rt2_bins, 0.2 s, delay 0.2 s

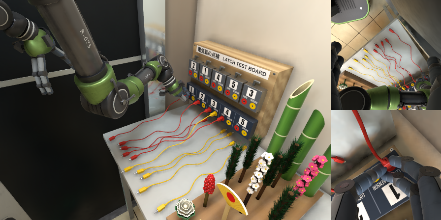R 535 -553 901, 50 -56 -66, 86 22 46, 0, tips 0 -7 144, 12 12 146, -12 -2 142. L 308 -90 1114, 8 -21 -97, 96 -26 14, 126, tips 0 75 145, 12 -74 147, -12 -74 147. Base. Camera -282 -404 1370, 83 -4 -56, -5 -100 0

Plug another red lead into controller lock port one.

0 128 128 129 128 128 128 255 128 135 121 128 127 128 128 125 126 128 128 128 128 128 128 0 128 128 128 128 128 128 128 128 128 128 128 128
